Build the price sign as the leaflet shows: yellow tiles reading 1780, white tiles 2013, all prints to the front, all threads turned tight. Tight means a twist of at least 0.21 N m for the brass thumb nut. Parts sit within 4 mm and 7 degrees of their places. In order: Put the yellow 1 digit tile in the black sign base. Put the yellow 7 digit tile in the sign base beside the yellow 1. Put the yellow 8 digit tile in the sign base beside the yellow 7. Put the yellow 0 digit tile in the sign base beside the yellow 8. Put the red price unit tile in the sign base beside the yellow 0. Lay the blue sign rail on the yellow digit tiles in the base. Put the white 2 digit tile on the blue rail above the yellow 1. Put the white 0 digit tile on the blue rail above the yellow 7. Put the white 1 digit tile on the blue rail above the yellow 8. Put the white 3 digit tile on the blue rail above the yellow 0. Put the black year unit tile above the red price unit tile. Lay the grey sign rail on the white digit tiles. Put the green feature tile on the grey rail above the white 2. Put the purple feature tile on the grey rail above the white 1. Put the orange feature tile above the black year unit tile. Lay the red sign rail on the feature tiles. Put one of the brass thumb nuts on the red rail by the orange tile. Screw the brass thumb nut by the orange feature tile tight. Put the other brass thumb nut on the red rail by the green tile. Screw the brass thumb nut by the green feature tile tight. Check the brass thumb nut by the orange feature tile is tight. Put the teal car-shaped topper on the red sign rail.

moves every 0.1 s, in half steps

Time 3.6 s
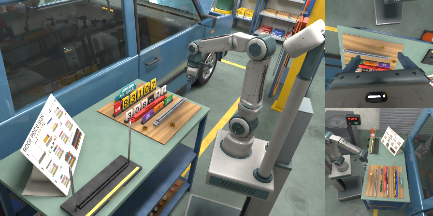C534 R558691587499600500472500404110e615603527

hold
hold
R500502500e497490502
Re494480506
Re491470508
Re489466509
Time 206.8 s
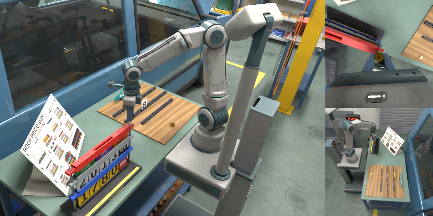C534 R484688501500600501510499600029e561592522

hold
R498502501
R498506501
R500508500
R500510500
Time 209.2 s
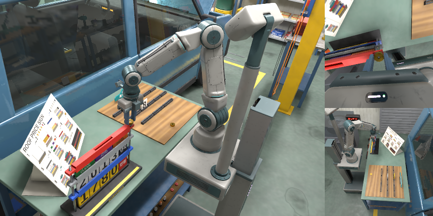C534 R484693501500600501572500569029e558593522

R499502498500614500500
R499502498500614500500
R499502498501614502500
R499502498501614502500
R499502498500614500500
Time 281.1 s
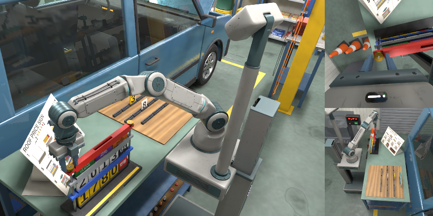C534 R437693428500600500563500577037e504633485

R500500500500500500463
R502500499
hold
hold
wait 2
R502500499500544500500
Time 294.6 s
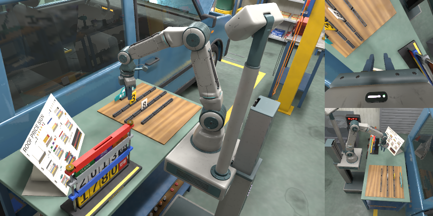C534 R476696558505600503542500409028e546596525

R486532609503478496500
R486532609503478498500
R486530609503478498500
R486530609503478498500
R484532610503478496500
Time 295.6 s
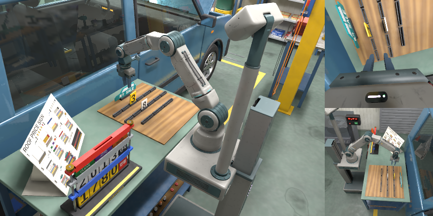C534 R469713615509599510574500433028e524618554

R484534610503480498500
R486534609503482498500
R485536607504484500500
R484542606504486500500
R485546603503488501500
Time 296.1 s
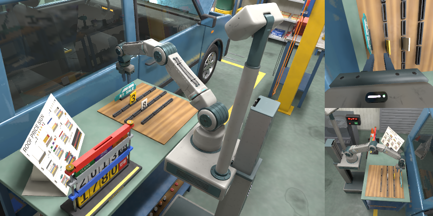C534 R466721641509599514583500444028e518639572

R486554593502490499500
R489558578
R492556551
R494544526
R496522509
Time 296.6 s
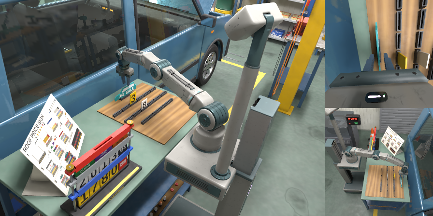C534 R464735658509599514585500448028e516667583

hold
R498500501
R500500500
R500504500
R500524500501502502500
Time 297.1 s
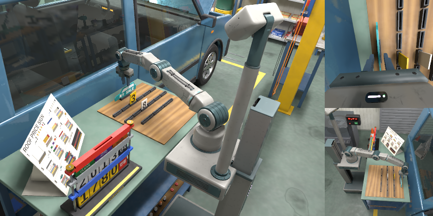C534 R463736658509598515585500447028e515668584

R500546500
R500546500
R500530500
R500512500
hold
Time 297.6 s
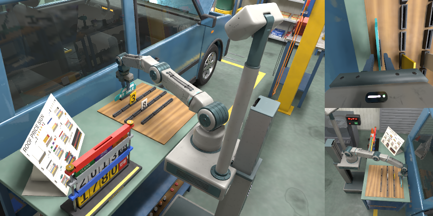C534 R463744658508599515585501447028e515671584

hold
R500500500500500500472
hold
hold
hold
R500488500
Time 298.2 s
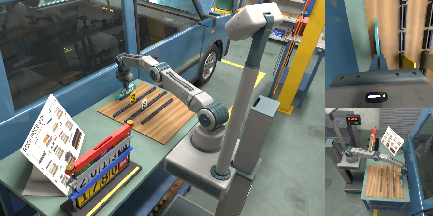C534 R463744658509599515585501447005e515671584

R500466500
R499440487
R500422463
R498418435
R497428412
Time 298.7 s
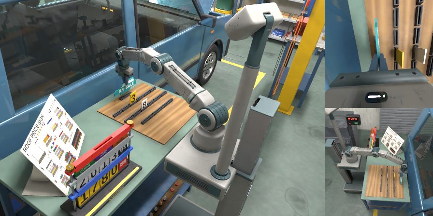C534 R463730651508598515585501447005e516654579

R499442400500500500500
R500450394
R501454392
R500458390
R499460388
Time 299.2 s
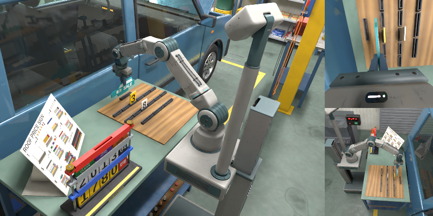C534 R463718627508598516585502447005e519627561

R499462388e513438426
R499462388
R500464390
R500462390
R500462390
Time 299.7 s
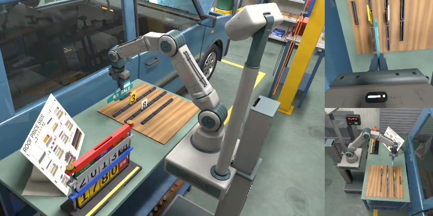C534 R462709598508598515585502447005e524613543

R499464388
R499466388
R502464389
R502462389
R500464390
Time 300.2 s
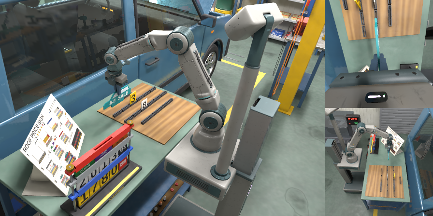C534 R462698566508599515585502447005e531604529

R500466390
R500464390
R502464389500502500500
R499464388
R499464388
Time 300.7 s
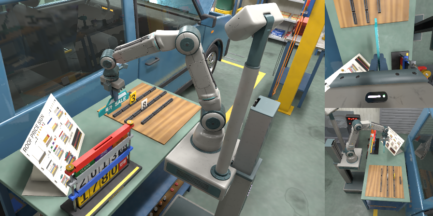C534 R461689537508598515584502446005e538599519

R499464388
R502464389
R502466389
R500466390
R499466388
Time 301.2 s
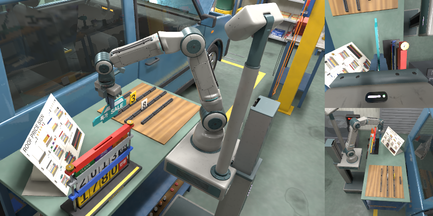C534 R461680508508599515584501446005e540598511

R499466388
R501470387
R501474387
R500482390
R500492394
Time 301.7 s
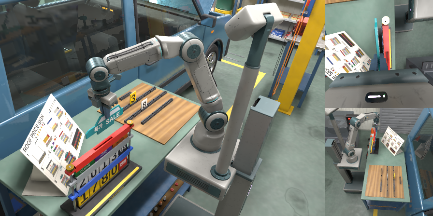C534 R461673479508599515584501446005e536601503

R500510415
R499526445
R500526475
R501514493
hold
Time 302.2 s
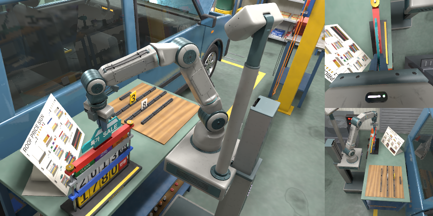C534 R461677465508599515584501446005e532604498

hold
hold
hold
R501500502500500500508
R501502502
R501506502
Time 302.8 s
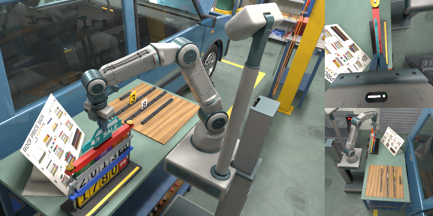C534 R461677466508599515584501446006e532604498

R501510502e501502493
R500512500e500502491
R500510500
R500510500
R501512502
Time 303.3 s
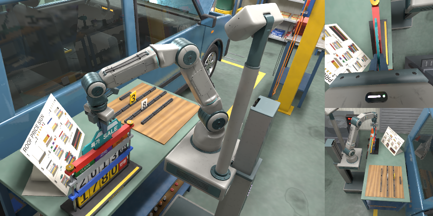C534 R461680466508599515584501446006e532604497

R501512502
R500512500
hold
R500502500
hold
hold
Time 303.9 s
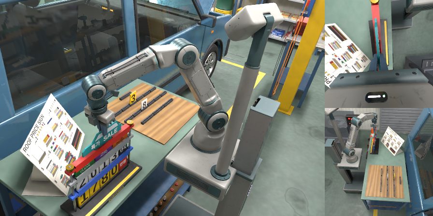C534 R461682466508599515584501446006e531604497

R501500502499500498522
hold
hold
hold
hold
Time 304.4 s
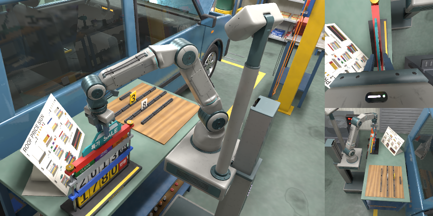C534 R461682466509599514584500446028e531604497

hold
R500494500
R500478500501500502500
R502456499501500502540
R505432502501500502540
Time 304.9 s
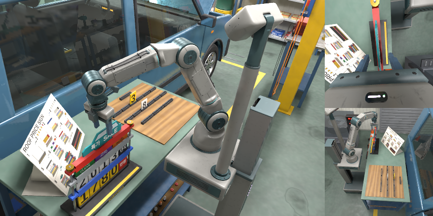C534 R461678466508599515584501446057e532604497

R518420508500500500523
R543422519
R564436528
R576456533
R572474530
